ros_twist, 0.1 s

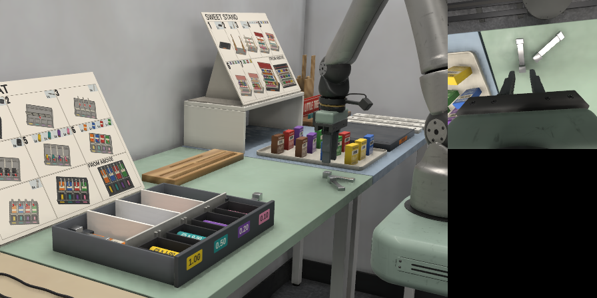R 371 -221 57, 0 0 -100, 0 100 0, 31. Base. Camera -153 1224 415, 49 -84 -22, -86 -50 2

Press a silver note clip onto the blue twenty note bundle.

twist: {linear: {x: 0.001, y: 0.000, z: -0.090}, angular: {x: 0.00, y: 0.00, z: 0.00}}
gripper: {position: 0.031}
cmd_vel: {linear: {x: 0.000, y: 0.000}, angular: {z: 0.00}}
